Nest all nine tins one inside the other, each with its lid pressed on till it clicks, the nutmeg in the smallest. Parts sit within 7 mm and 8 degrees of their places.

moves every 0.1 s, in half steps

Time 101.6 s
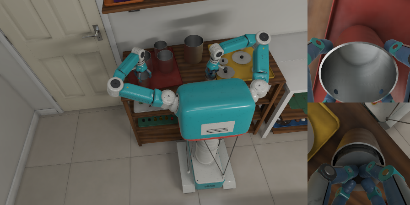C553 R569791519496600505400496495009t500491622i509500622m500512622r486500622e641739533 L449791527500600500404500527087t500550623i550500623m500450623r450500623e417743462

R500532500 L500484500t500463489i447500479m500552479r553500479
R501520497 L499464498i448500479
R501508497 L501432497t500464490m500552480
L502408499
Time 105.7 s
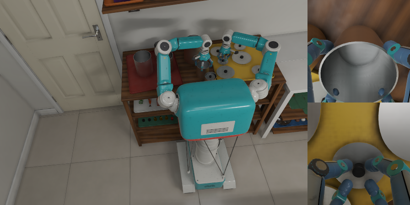C553 R602808571500600500400500495027t500480623i520500623m500520623r479500623e662757531 L558792543500600500404500527085t500549623i549500623m500451623r451500623e490729521

R499522498
hold
hold
R500500500t500504500i496500500m500496500r504500500 L499502498t500481498i471500495m500529495r529500495
L499504498t500501500i500500501m500500501r500500501
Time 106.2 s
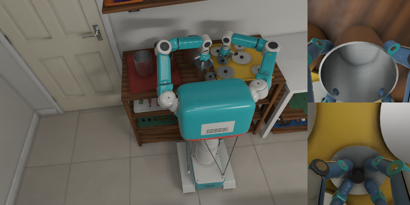C553 R602810571500600500400500495024t500482623i519500623m500519623r481500623e662758532 L558792543500600500404500527085t500549623i549500623m500450623r451500623e490729521

Rt500504500r504500500 Lt500502500i501500500m500499500r499500500
Rt500504500i495500500m500496500r505500500 Lt500502500i502500500m500498500r498500500
Rt500504500m500496500r499500500 Lt500503500i503500500m500497500r497500500
Rt500504500i495500500m500496500r499500500 L499494498t500507500i507500500m500493500r493500500
